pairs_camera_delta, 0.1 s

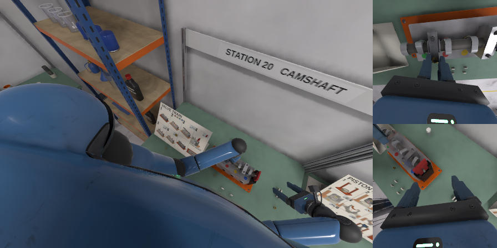R 504 337 649, -20 -12 97, 95 -26 16, 80. L 250 222 788, 0 52 85, 62 67 -41, 20. Base. Camera 936, 0 -52 -85

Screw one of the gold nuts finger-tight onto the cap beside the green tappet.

R: position x=+0 y=+0 z=+0 | L: position x=+0 y=+0 z=-1 rotation rx=+0.0 ry=-4.0 rz=-6.9 grip=+7 | base forward=+0 left=+0 turn_left=+0.0
